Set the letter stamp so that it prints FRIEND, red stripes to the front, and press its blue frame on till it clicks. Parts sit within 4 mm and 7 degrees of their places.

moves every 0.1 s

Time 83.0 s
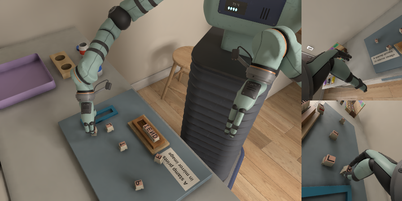C546 R446670381500600500504500400009t513522605i513551606m505537562e468607470 L554618350500600500552500585081t513510603i518411604m503410605e631602343

Rt502518494i503484493
R502495501500498500500t502519494i503483493m500500497
R506489501500493500500m500500497
R515479502500481500500t502517495
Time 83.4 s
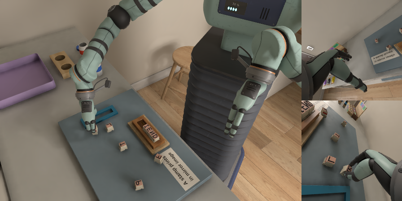C546 R447668381500600500509500400008t513523604i514551606m505537558e467606470 L554618350500600500552500585081t513510603i518411604m503410605e631602343

R525470503500468500500m500500497
R533470503500459500500
R536475503501454500500
R537485504501451499500t502518495m500500498
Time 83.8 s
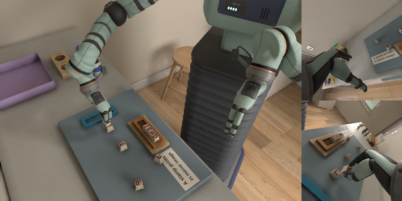C546 R461657383499600500568501427008t513523604i514551605m505537555e464602468 L554618350500600500552500585081t513510603i518411604m503410605e631602343

R538493504500451499500
R538497504500451499500
R537498504501451500500m500501498
R537498504501451500500
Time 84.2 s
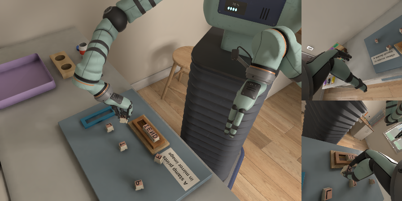C546 R477656385499600499600501492008t513523604i514551606m505537553e466601456 L554618350500600500552500585081t513510603i518411604m503410605e631602343

R537499504501451500500
R534503504501455500500
R530508503501461500500
R520512502500474500500
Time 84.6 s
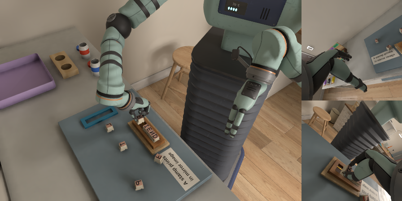C546 R490659386500600499586500552008t513523604i514551606m505538553e470602443 L554618350500600500552500585081t513510603i518411604m503410605e631602343

R510512502500487500500
R504507502
R501502501500499500500t503518495i502483494
hold
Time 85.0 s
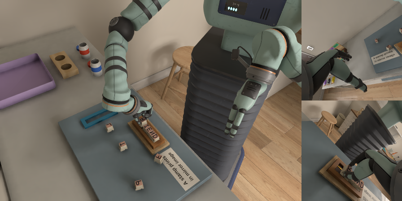C546 R492662386500600500582500558008t513523604i514551606m505538553e473603441 L554618350500600500552500585081t513510603i518411604m503410605e631602343

R501498501
hold
hold
hold
hold
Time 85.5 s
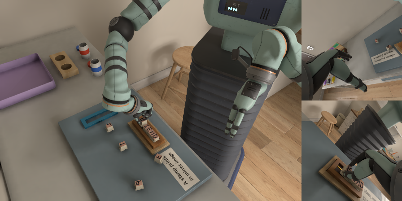C546 R492662386500600500582500558008t514524605i513551606m505538552e473603441 L554618350500600500552500585081t513510603i518411604m503410605e631602343

hold
R501499500
R503499500
R503501500500499500500
R502503500
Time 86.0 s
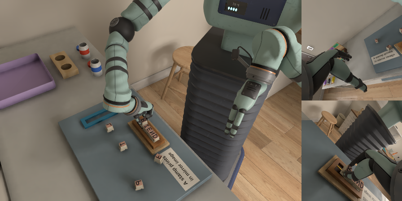C546 R492663386500600500581500558008t514524605i513551606m505538552e473604440 L554618350500600500552500585081t513510603i518411604m503410605e631602343

R501504500
R501504501
R501503501
R501503500
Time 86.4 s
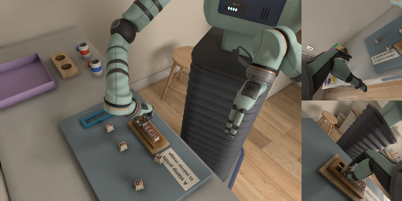C546 R493665386500600500581500558008t514524605i513551606m505538552e474605440 L554618350500600500552500585081t513510603i518411604m503410605e631602343

R501503500
R501502500
R502501499
hold
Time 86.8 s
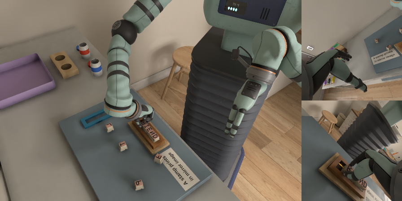C546 R493667385500600500581500558008t514523605i513551606m505538552e475606439 L554618350500600500552500585081t513510603i518411604m503410605e631602343

R501500501
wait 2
Rt500511497i501489496
R500499501t500502500i500498500
Rt500499500i500501500
Rt500499500i500501500
Rt500498500i500502500
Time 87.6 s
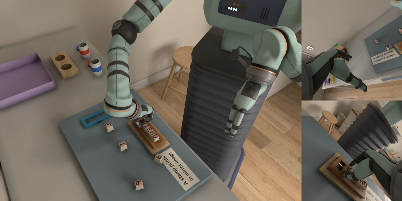C546 R493667386500600500581500558011t514521605i513553606m505538552e475606439 L554618350500600500552500585081t513510603i518411604m503410605e631602343

R501498500t500498500i500502500
R501494500500501500500t500493499i500509499m500499502
R502489497500504500500t500492500i500510499m500500504
R507483486500515500500t499495500i500508499m500498506
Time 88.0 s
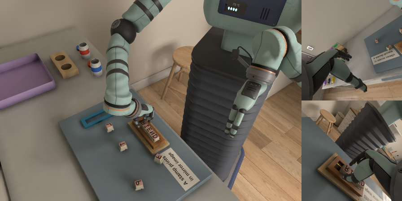C546 R493664384500600500585500553021t514515605i513562605m505537555e474605439 L554618350500600500552500585081t513510603i518411604m503410605e631602343

R511480473500527500500t499499500i500503500m500499506
R515485462500537499500m500500505
R518493456500544499500m500501504
R518499453500547500500
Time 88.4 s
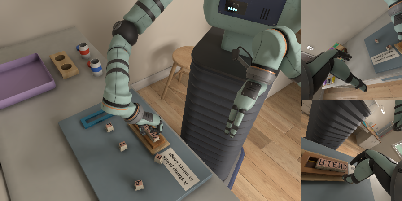C546 R500659367501600501600499498022t513515604i513563605m505537561e476604436 L554618350500600500552500585081t513510603i518411604m503410605e631602343

R517504455499545500500
R514510466498535500500
R509514479498523500500
R505512490499512501500
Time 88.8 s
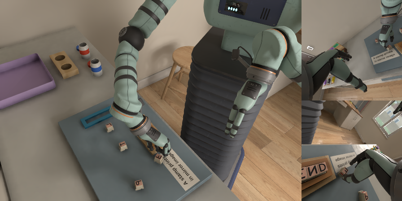C546 R505664354501600500589499454022t513515604i513563606m505537562e482608433 L554618350500600500552500585081t513510603i518411604m503410605e631602343

R502506497
hold
hold
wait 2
R501501502t500503500i500497500
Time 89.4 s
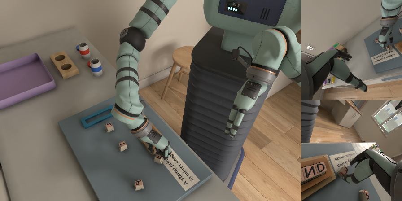C546 R505665353500600500588500453022t513515604i513563606m505537562e483609433 L554618350500600500552500585081t513510603i518411604m503410605e631602343

R501504502t500505500i500495500
R500508502i500494500
R500510501t500504500i500494500
R501508501t500504500i500494500
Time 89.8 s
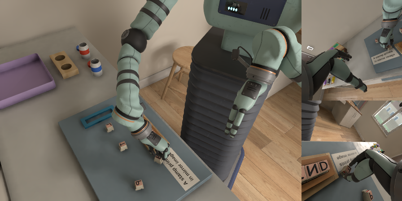C546 R505669353500600500588500453015t513520604i513557606m505537562e484610433 L554618350500600500552500585081t513510603i518411604m503410605e631602343

R501503501t500504500i500494500
Rt500504500i500494500
R500499501t499504500
Rt500505499i501494498
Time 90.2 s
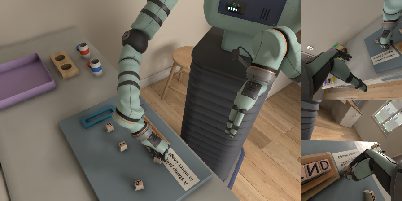C546 R505670353500600500588500453010t513522605i513553606m505537562e485611433 L554618350500600500552500585081t513510603i518411604m503410605e631602343

R500498501t501511497i502488496m500500497
R500495501500501500500t502517494i503483493
R500490502500503500500i503485494
R497480508500511500500t502517495i503483494m500500497
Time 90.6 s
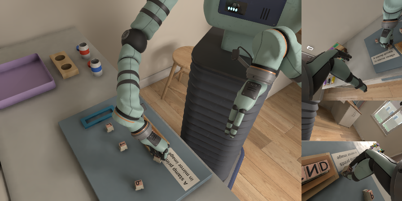C546 R505669353500600500588500452008t513523604i513551605m505537560e484610434 L554618350500600500552500585081t513510603i518411604m503410605e631602343

R495471515500521500500
R492470522500533500500m500500497e477501544
R489476528500542500500e482504551
R488486531499547499500e491509550
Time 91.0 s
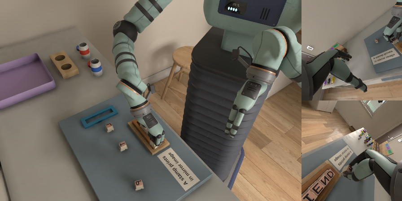C546 R501657362499600501556501417008t513524604i514551606m506537556e474611452 L554618350500600500552500585081t513510603i518411604m503410605e631602343

R488493531499548499500m500500498e503516546
R488497530500548500500e514522539
R488499530500549500500e523525532
R488499530500549500500m500500498e530528525
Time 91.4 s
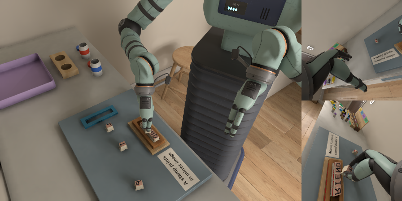C546 R496656375501600500487500401008t513524604i514551606m506537555e479619470 L554618350500600500552500585081t513510603i518411604m503410605e631602343

R487499530500548500500
R488500529500546501500
R489502526501542501500
R493508518501529501500
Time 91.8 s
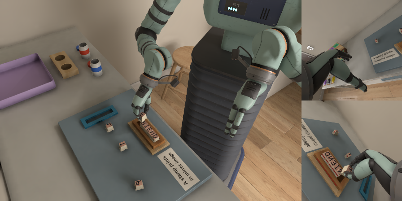C546 R491656386501600499433500426008t513524604i514551606m506537553e495631476 L554618350500600500552500585081t513510603i518411604m503410605e631602343

R497514510501515501500
R499514505501506501500
R500510502501502500500
R501505501
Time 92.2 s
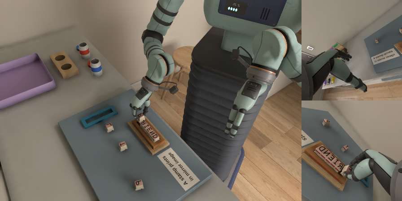C546 R489662390500600500418500442008t513524604i514551606m506537553e500633477 L554618350500600500552500585081t513510603i518411604m503410605e631602343

R501501501
hold
Rt503517495m500501500
hold
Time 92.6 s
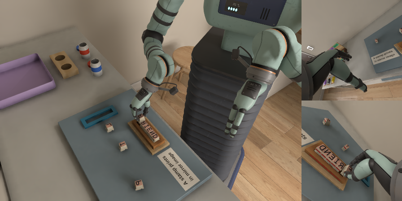C546 R489663390500600500418500442008t513524604i514551606m506538553e500633477 L554618350500600500552500585081t513510603i518411604m503410605e631602343

hold
hold
R501499500500502501500
R501499498500504501500
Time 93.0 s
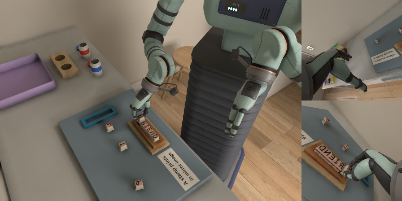C546 R489663390500600500417500444008t514524604i514551606m506538553e501634477 L554618350500600500552500585081t513510603i518411604m503410605e631602343

R501500498500504500500e503501493
R501502499e499499497
R501504500
R500504501
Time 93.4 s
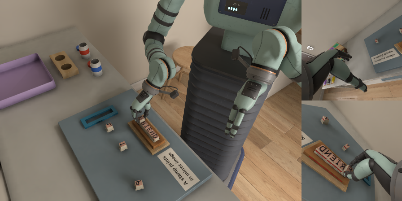C546 R489664389500600500416500446008t514524604i514551606m506538553e501634475 L554618350500600500552500585081t513510603i518411604m503410605e631602343

R500504501
R501504501
R501503501
R500503501
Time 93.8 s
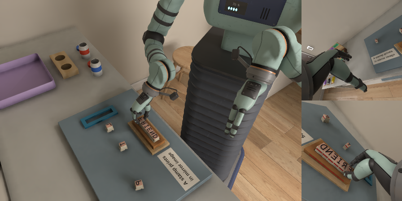C546 R489666389500600500416500446008t514524604i514552606m506538553e501634476 L554618350500600500552500585081t513510603i518411604m503410605e631602343

hold
R501500501
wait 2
Rt502514496i502485495
Rt501506498i501494498
Rt500499500i500501500
Rt500499500
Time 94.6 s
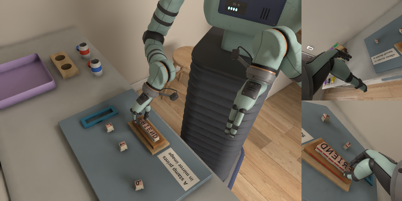C546 R489667389500600500416500446010t514522604i514553606m506538553e501634476 L554618350500600500552500585081t513510603i518411604m503410605e631602343

R501498500t500498500i500502500
Rt500498500i500502500
R499494501500501500500t500496500i500505500
R496489502500504500500t499491500i499511500m500499504
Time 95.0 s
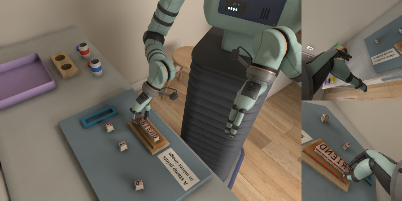C546 R489666389500600500415500447014t514520604i514555606m506538553e501634476 L554618350500600500552500585081t513510603i518411604m503410605e631602343

R487483504500515500500t499486500i499515499m500498506
R476479508500527500500t499483500i499517499m500499506
R465484511500538501500t500486500i500514499m500500505e524507472
R458492513500545501500t500493500i500509500m500500504e516502466
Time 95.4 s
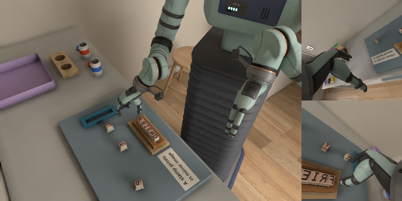C546 R479659392501600500402500481038t513504605i513574605m506536559e510637468 L554618350500600500552500585081t513510603i518411604m503410605e631602343

R455497514500548501500t500497500e514498459
R455499514501549501500e512494454
R456505515501549501500e504489452
R458511514500547501500e496484454
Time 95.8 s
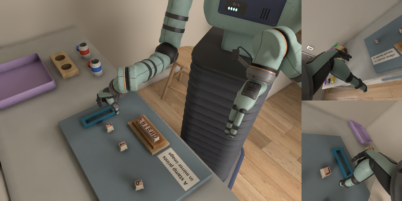C546 R457661398501600500419501559044t513501605i513578605m506536562e514634449 L554618350500600500552500585081t513510603i518411604m503410605e631602343

R466517511500538501500
R476519509501527501500
R486514506500516502500
R495507503
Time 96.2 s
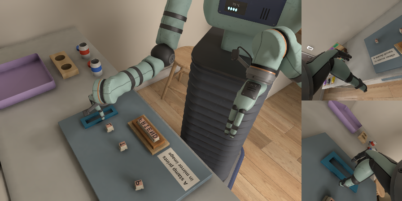C546 R447668401500600500444500583044t513501605i513578605m506536562e510629438 L554618350500600500552500585081t513510603i518411604m503410605e631602343

R500502501500501501500
R501499501
hold
hold
hold
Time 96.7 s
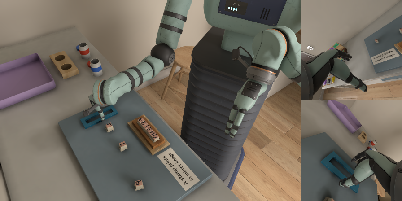C546 R447669401500600500444500583044t513501605i513578605m506536562e510628438 L554618350500600500552500585081t513510603i518411604m503410605e631602343

hold
R500501501t500502500i500497500
R500504501499500500500t500504500i500495500
R501508501
R501511501t500504500i500495500
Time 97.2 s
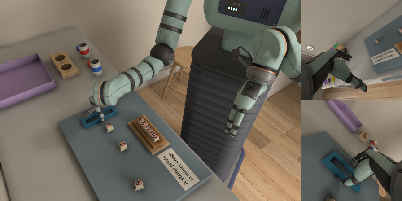C546 R447671401500600500444500583039t513503605i513574605m506536562e509629439 L554618350500600500552500585081t513510603i518411604m503410605e631602343

R500508501t500503500i500495500
R500503500t500503500i500495500
R501501500t500503500i500495500
R501499501t500503500i499495500
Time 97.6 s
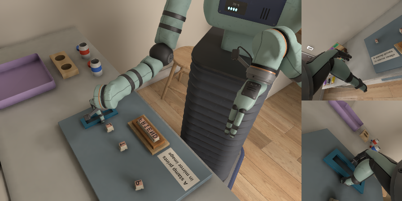C546 R447674401500600500444500583033t513507605i513569605m506536562e508629439 L554618350500600500552500585081t513510603i518411604m503410605e631602343

Rt500503500i500495500
Rt501500500i500499500
Rt501515499i502485498m500500499
R501498500t502531494i503471492m500500497
R502492500500498500500t503541488i505462486
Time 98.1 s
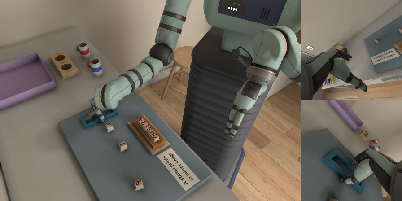C546 R447674401500600500444500583029t513509605i513566605m506536561e509629439 L554618350500600500552500585081t513510603i518411604m503410605e631602343

R505485499500495500500m500500497
R517475493500485500500t503542486i506461484m500500497
R530466488500472500500t503541486e518512516
R541466483500461500500m500500497e516514525
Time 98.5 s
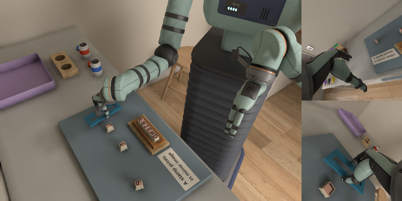C546 R454664398500600499426500568028t513510605i513566605m506536557e514632443 L554618350500600500552500585081t513510603i518411604m503410605e631602343

R548472480500455500500e510513529
R551482479501453499500e500510532
R551492478501452499500m500500498e489506533
R551498478500451499500e476500531
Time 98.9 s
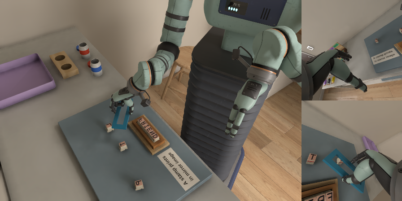C546 R476656389499600500400499504028t512511605i514566605m506536555e515636457 L554618350500600500552500585081t513510603i518411604m503410605e631602343

R549502479500453499500e468495525
R542508483500460499500m500501499e468493517
R532513487500469498500e473492511
R519513494500482498500e483494507
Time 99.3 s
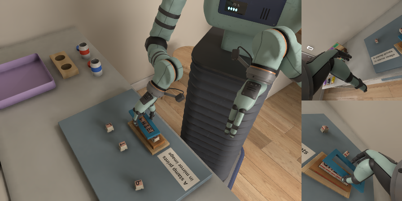C546 R494659381500600500415500448028t512511605i514566605m506537553e502634465 L554618350500600500552500585081t513510603i518411604m503410605e631602343

R508509498500493499500
hold
R500500501
hold
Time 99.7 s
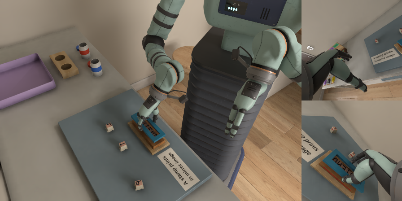C546 R496662380500600501418500443028t512511605i514566605m506537553e501633466 L554618350500600500552500585081t513510603i518411604m503410605e631602343

hold
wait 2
Rt506540486m500501499
hold
hold
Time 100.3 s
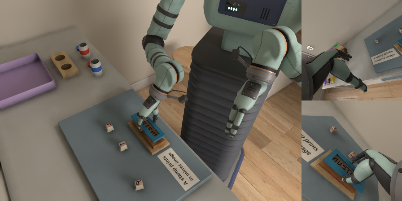C546 R496662380500600500418501443029t513510605i514566605m506538553e501633466 L554618350500600500552500585081t513510603i518411604m503410605e631602343

hold
R501499500499502500500
R501500499498503499500
R501502500
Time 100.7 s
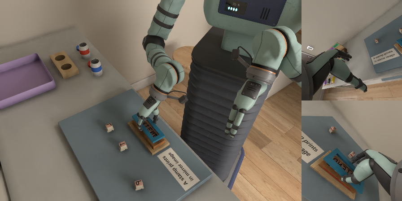C546 R496662380501600499417500445029t514510605i513566605m506538552e501633466 L554618350500600500552500585081t513510603i518411604m503410605e631602343

R501503501
R501503501
R500503501
R500504501
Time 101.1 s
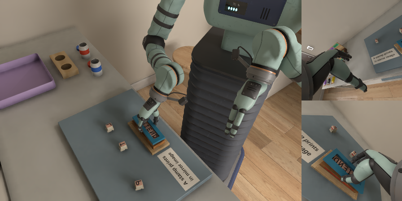C546 R496664380501600499417500445029t514510605i513566605m506538552e501633466 L554618350500600500552500585081t513510603i518411604m503410605e631602343

R501504501
R501503501
R500503501t503540486
R500503501
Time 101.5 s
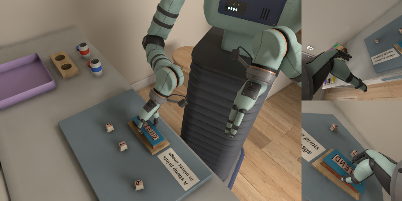C546 R496666380501600499417500445029t514511605i514566605m506538552e501633467 L554618350500600500552500585081t513510603i518411604m503410605e631602343

R501502501
hold
hold
R501501500t504545482i506456479
R500503501t504546481i506455478
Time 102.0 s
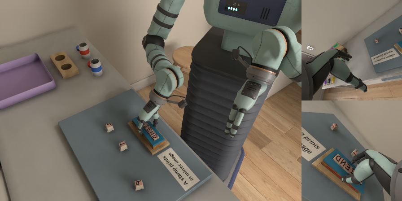C546 R496667380501600499417500445029t513511605i513566605m506538552e501633467 L554618350500600500552500585081t513510603i518411604m503410605e631602343

R500505501500500501500
R500507501
R500509501
R499511501
